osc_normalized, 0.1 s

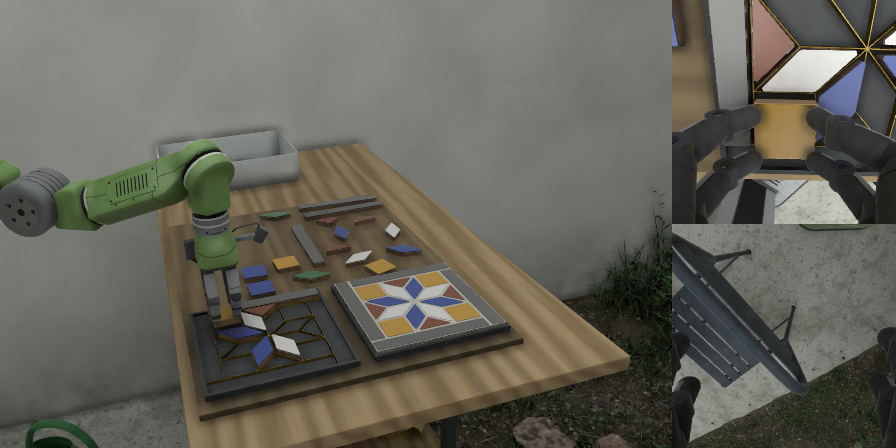R 446 -268 137, 0 0 -100, 0 100 0, 126, tips 18 -74 147, 18 74 147, -18 74 147, -18 -74 147. L 519 291 63, 0 0 -100, 62 -79 0, 30, tips 18 22 146, 18 -24 146, -18 -24 146, -18 25 146. Base. Camera 1052 -509 630, -33 85 -41, 94 35 -5

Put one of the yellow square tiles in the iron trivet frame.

[0.000, 0.000, 0.000, 0.000, 0.000, 0.000, -1.00, 0.000, 0.000, 0.000, 0.000, 0.000, 0.000, 0.000, 0.000, 0.000, 0.000, 0.000, 0.000, -0.002, 0.001, -0.025, 0.000, 0.000, 0.000, 0.75, 0.000, 0.000, 0.000, 0.000, 0.000, 0.000, 0.000, 0.000, 0.000, 0.000, 0.000, 0.000, 0.000, 0.000, 0.000]
